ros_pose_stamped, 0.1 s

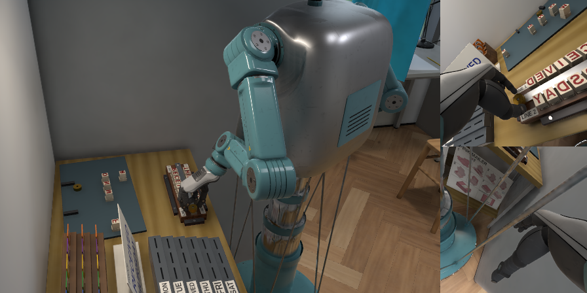R 161 -151 -5, -11 -10 -99, 76 63 -15, 96, tips 15 -12 123, 21 106 124, 4 106 125. L 126 318 47, 0 -1 -100, -32 -95 0, 17, tips 16 -24 124, 15 -69 125, 7 -44 64. Base. Camera -578 987 869, 57 -63 -53, -71 -70 7
right_pose: {position: {x: 0.1610, y: -0.1506, z: -0.0049}, orientation: {x: -0.423, y: -0.903, z: 0.069, w: 0.030}}
right_gripper: {position: 0.0960}
right_thumb: {thumb_x: 0.0150, thumb_y: -0.0120, thumb_z: 0.1231}
right_index: {index_x: 0.0212, index_y: 0.1056, index_z: 0.1242}
right_middle: {middle_x: 0.0040, middle_y: 0.1063, middle_z: 0.1253}
left_pose: {position: {x: 0.1263, y: 0.3176, z: 0.0475}, orientation: {x: 0.987, y: -0.163, z: 0.003, w: 0.003}}
left_gripper: {position: 0.0170}
left_thumb: {thumb_x: 0.0161, thumb_y: -0.0243, thumb_z: 0.1241}
left_index: {index_x: 0.0152, index_y: -0.0687, index_z: 0.1250}
left_middle: {middle_x: 0.0069, middle_y: -0.0439, middle_z: 0.0641}
base: {forward: 0.0000, left: 0.0000, turn_left: 0.000}

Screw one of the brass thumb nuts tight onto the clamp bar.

right_pose: {position: {x: 0.1608, y: -0.1507, z: -0.0049}, orientation: {x: -0.423, y: -0.903, z: 0.068, w: 0.030}}
left_pose: {position: {x: 0.1263, y: 0.3175, z: 0.0477}, orientation: {x: 0.999, y: 0.036, z: 0.000, w: 0.000}}
left_gripper: {position: 0.0179}
left_thumb: {thumb_x: 0.0151, thumb_y: -0.0236, thumb_z: 0.1241}
left_index: {index_x: 0.0152, index_y: -0.0697, index_z: 0.1250}
left_middle: {middle_x: 0.0064, middle_y: -0.0435, middle_z: 0.0702}
base: {forward: 0.0001, left: -0.0001, turn_left: 0.000}
